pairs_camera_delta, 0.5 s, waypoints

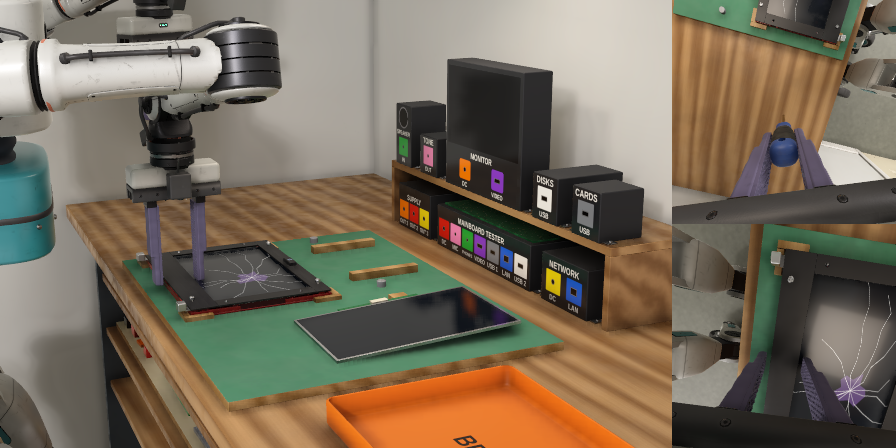R -234 73 1532, 1 97 25, 92 -11 36, 50. L -310 -197 1816, 1 97 25, -70 19 -69, 31. Base. Camera 489, -2 -97 -25

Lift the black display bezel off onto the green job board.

R: position x=+0 y=-1 z=+0 grip=-23 | L: position x=+0 y=+0 z=+0 grip=-31 | base forward=+0 left=+0 turn_left=+0.0
